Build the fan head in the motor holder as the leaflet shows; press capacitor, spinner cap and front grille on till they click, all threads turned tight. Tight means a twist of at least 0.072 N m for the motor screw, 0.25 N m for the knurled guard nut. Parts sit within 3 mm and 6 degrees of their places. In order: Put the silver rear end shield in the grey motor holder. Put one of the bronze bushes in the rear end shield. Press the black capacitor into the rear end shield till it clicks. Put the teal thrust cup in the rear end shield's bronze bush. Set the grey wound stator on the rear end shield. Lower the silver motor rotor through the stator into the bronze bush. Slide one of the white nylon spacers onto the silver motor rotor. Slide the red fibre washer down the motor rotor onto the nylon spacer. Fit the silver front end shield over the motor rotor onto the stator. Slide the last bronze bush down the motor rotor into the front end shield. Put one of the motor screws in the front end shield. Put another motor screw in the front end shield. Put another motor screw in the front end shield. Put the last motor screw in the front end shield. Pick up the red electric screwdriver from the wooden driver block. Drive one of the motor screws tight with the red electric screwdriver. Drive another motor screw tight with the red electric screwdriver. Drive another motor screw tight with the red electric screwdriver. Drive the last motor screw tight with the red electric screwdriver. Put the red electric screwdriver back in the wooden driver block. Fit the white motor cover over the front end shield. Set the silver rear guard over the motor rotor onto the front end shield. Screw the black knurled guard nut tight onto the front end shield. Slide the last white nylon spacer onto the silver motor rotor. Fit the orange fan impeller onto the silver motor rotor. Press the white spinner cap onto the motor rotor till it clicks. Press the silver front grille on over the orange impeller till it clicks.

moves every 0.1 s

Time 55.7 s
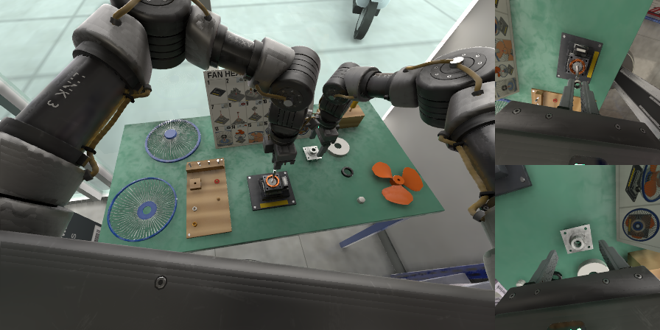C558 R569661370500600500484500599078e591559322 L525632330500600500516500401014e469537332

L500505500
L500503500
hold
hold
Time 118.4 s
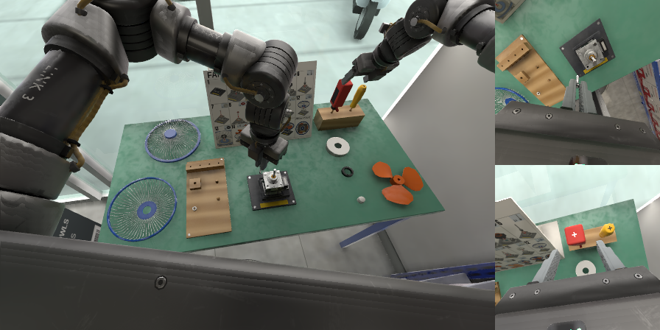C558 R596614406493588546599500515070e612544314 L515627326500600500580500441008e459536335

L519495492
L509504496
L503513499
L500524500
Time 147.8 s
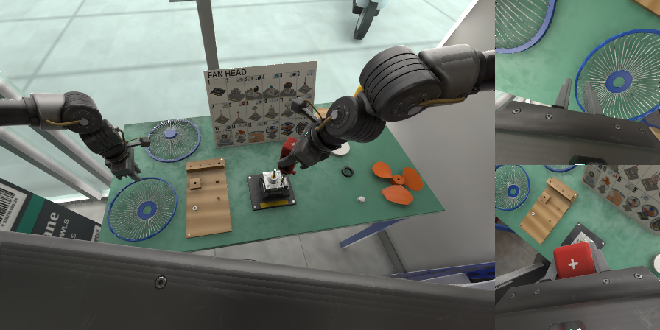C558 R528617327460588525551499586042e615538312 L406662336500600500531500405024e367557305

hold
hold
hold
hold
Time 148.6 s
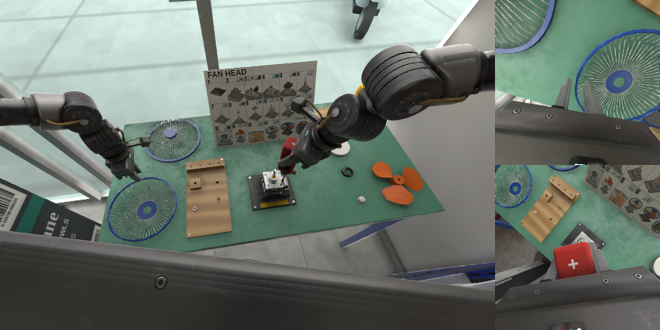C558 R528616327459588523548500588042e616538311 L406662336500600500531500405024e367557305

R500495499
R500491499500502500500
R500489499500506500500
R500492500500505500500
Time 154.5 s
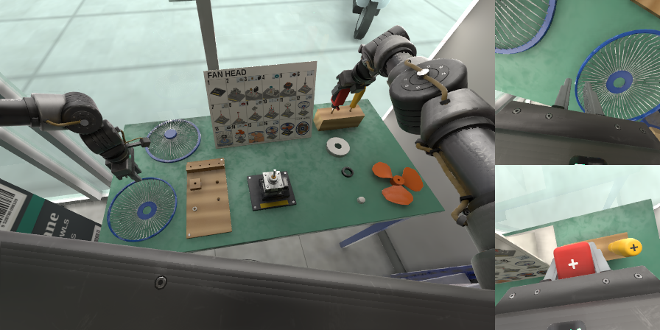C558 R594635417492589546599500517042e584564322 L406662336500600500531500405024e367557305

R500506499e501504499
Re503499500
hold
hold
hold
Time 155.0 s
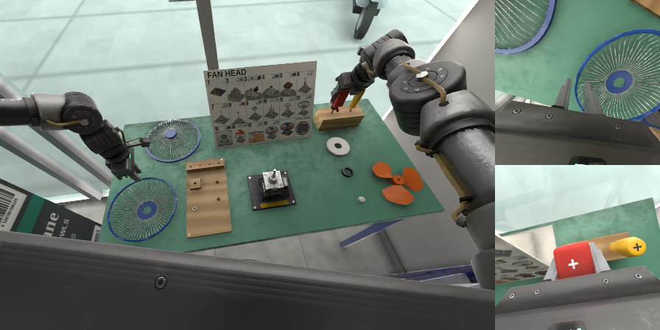C558 R594637417492588546599500517042e584565322 L406662336500600500531500405024e367557305

R500499500500500500528
hold
hold
hold
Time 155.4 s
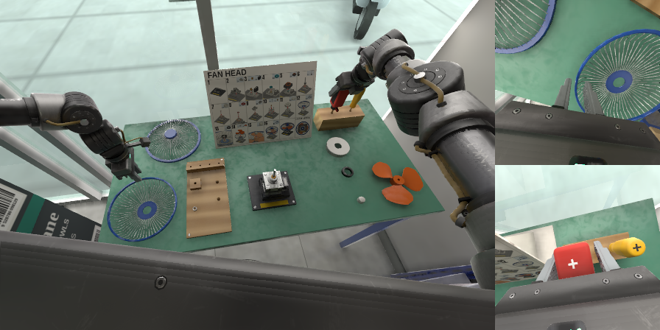C558 R594636418492588546599500517067e584565322 L406662336500600500531500405024e367557305

hold
hold
R500497500
R500491500
R500479500
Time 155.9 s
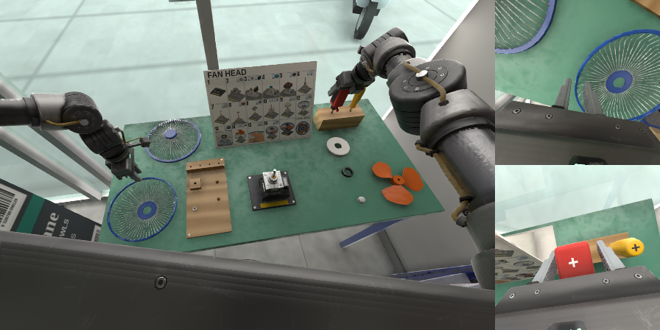C558 R594636417492588546599500517070e584564322 L406662336500600500531500405024e367557305

R500468499
R500462499e515467499
R500462499e512469498
R500470498500500499500e506478499
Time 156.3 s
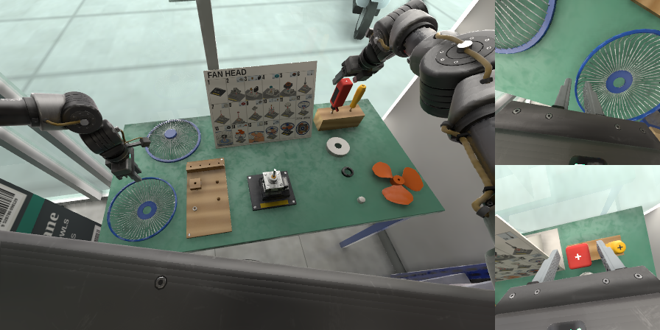C558 R594621418492588546599500516070e589552322 L406662336500600500531500405024e367557305

R500483497499498499500e502487499
R501493494498494497540
R502499490497489494500
R502500484496483491500
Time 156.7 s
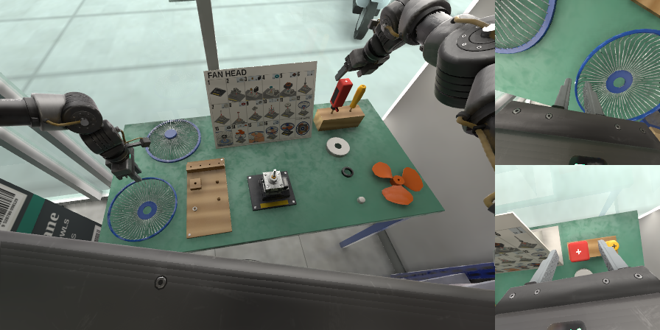C558 R594616415493590544597496525082e592547321 L406662336500600500531500405024e367557305

R503501477494477488500
R503500472492471487500
R504501470491468487500e506487496
R503501470490467488500e504491498
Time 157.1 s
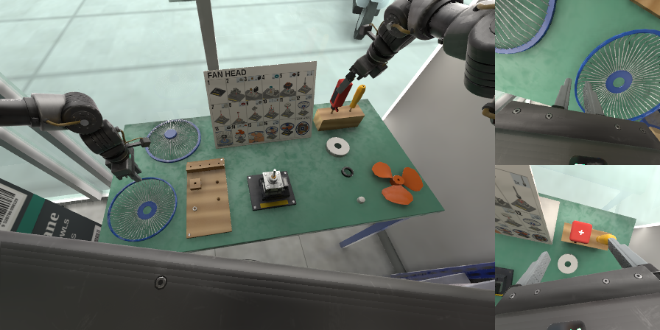C558 R595617405495595532578484560110e597540320 L406662336500600500531500405024e367557305

R503501470490466489500e504492498
R504500469490465490500e503492498
R504501468490465491500e503494498
R503502470490466493500e501495499
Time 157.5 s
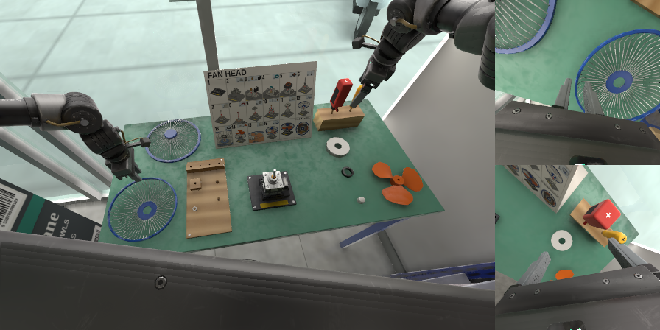C558 R597617392497599517537486592110e599537318 L406662336500600500531500405024e367557305

R503505471490467494500e500495499
R502514474491470495500e501502500
R502526478492476497500e500513502
R502536485494483499500
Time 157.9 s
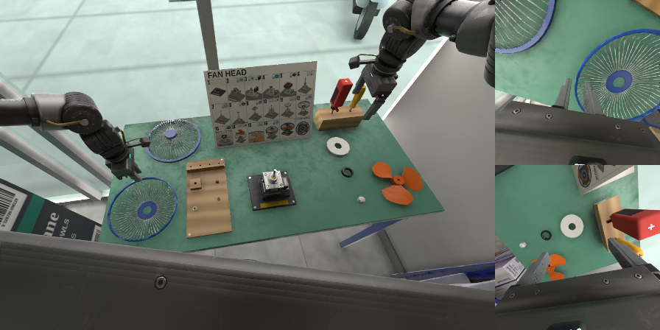C558 R598623382500600504495496600110e600538318 L406662336500600500531500405024e368557305

R502542491496489500500
R501544495498495500500
R500545498
R499545499
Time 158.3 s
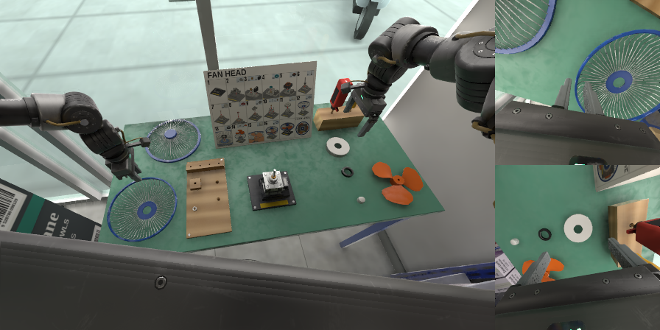C558 R598641379500600499485501599110e598550320 L406662336500600500531500405024e367557305

R500545500
R500544500
R500543500
R500537500501499499500
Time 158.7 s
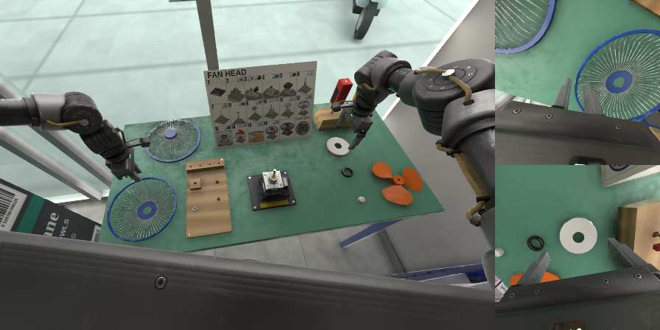C558 R598659379499600499485501599110e592565321 L406662336500600500531500405024e367557305

R500527501
R500515501
hold
hold
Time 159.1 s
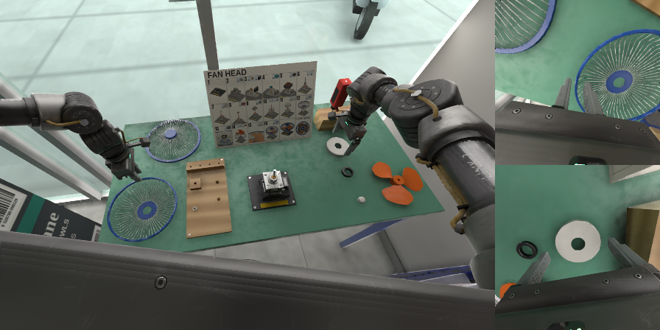C558 R598667379500600500484500599110e589572320 L406662336500600500531500405024e367557305

hold
hold
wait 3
R501501500
hold
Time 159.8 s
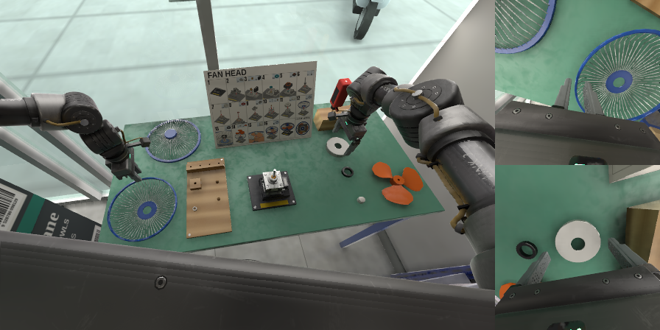C558 R598667379500600500484500599110e589572320 L406662336500600500531500405024e367557305

hold
hold
R500503500
R501508500
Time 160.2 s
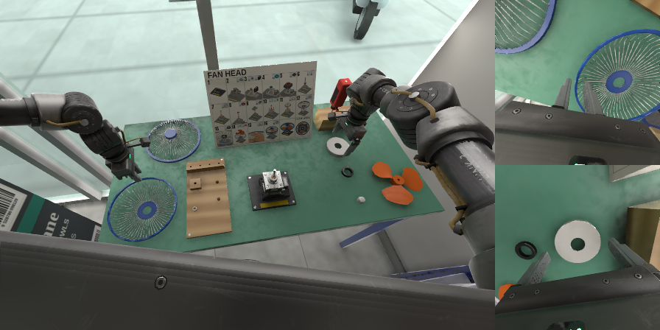C558 R598668379500600500484500599110e588573320 L406662336500600500531500405024e367557305

R501516500
R500520501
R499517500
R499510500e498507498
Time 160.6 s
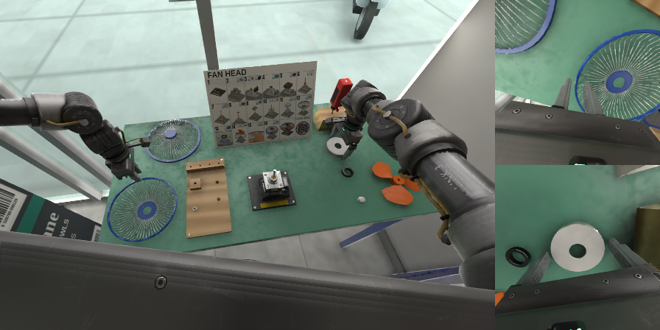C558 R598674379500600500484500599110e583581319 L406662336500600500531500405024e367557305

Re503500499
R501502499
hold
R500500500500500501460
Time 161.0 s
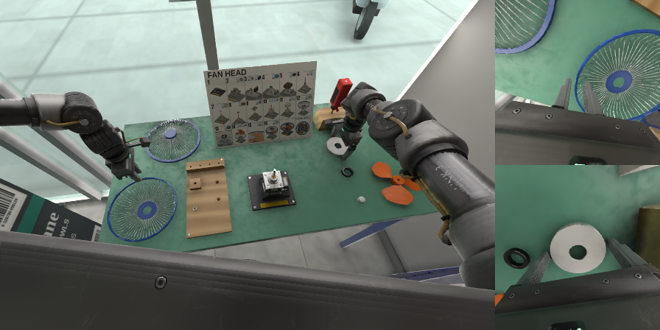C558 R598676379500600500484500599110e583581319 L406662336500600500531500405024e367557305

R500500500500500501460
R500500500500501500460
R500500500500501500460
R500500500500500500490
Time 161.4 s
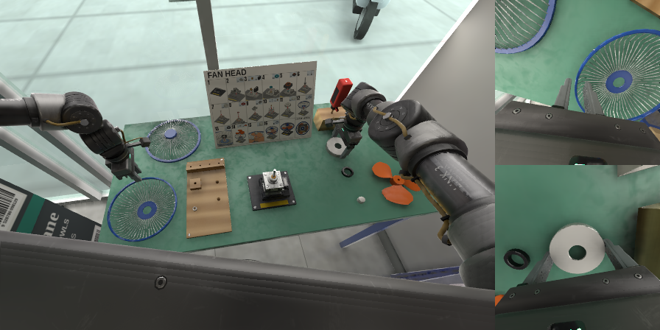C558 R598676379499600500485500599093e583582319 L406662336500600500531500405024e367557305

R500500500500500500490
R500500500500500500490
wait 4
R500495500
R500490500
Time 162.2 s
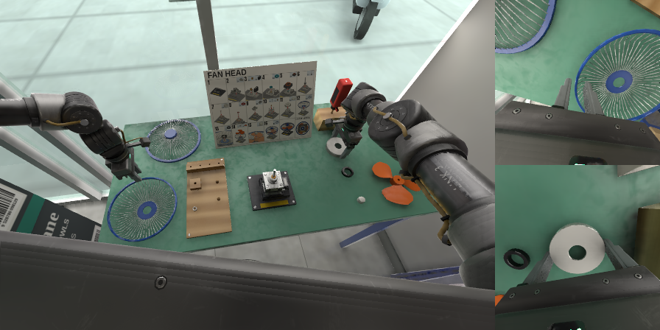C558 R598675379499600500484500599093e584581319 L406662336500600500531500405024e367557305

R500483499
R498479497
R491476493
R484476489
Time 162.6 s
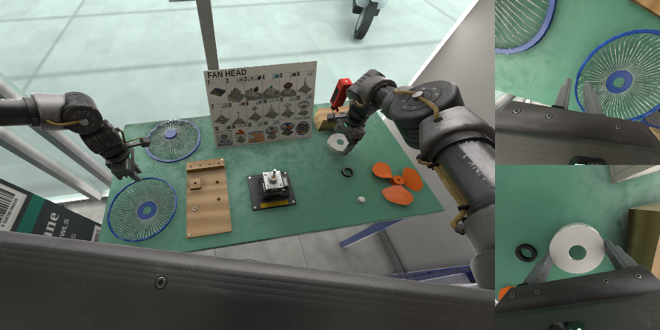C558 R597668378500600500485500599093e591570320 L406662336500600500531500405024e367557305

R476475484
R469475479
R463475475
R461476473499500500500
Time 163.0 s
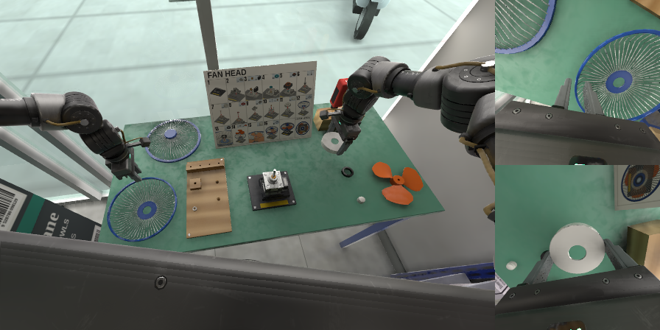C558 R585657370500600501484499599093e602558318 L406662336500600500531500405024e367557305

R459476472
R459477472
R459477472
R459477472
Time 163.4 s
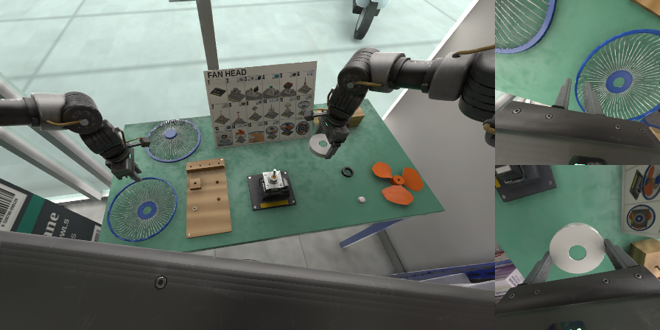C558 R568647359500600501484499599093e605551318 L406662336500600500531500405024e367557305

R459477472
R459478472e485484505
R459481472e480482506
R459485472e479485506
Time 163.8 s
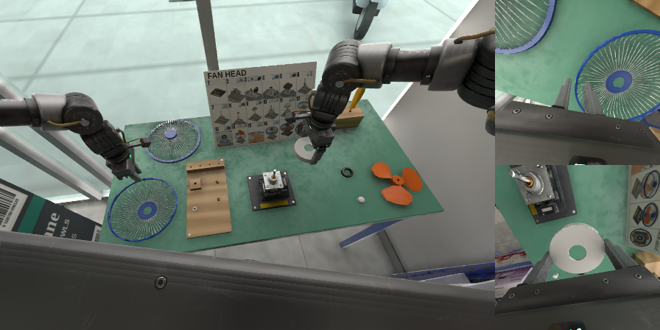C558 R551638348500600501484499599093e599545319 L406663336500600500531500405024e367557305

R459491472e474493507
R460495474e469489507
R462499474e469489506
R466500476
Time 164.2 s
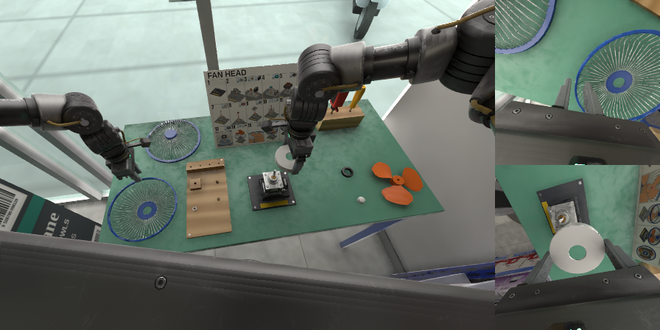C558 R535635336500600500485500599093e588540322 L406662336500600500531500405024e367557305

R472500481
R480501486
R488504491
R495508496
